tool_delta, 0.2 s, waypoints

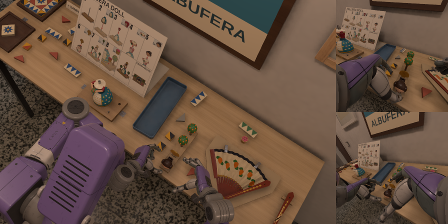R 122 1228 375, -66 71 25, 35 0 94, 96, tips 15 -12 123, 21 106 124, 4 106 125, -13 107 122. L 46 1309 458, 64 77 4, 7 0 -100, 48, tips 16 -4 124, 15 -90 125, 6 -44 74, -10 -40 66. Base. Camera 1383, 5 89 45, 100 -6 0

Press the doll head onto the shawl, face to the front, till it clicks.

R500500500t500500500 L500500501500500500501t500500500i500500500m500500499r500500500 B500500500
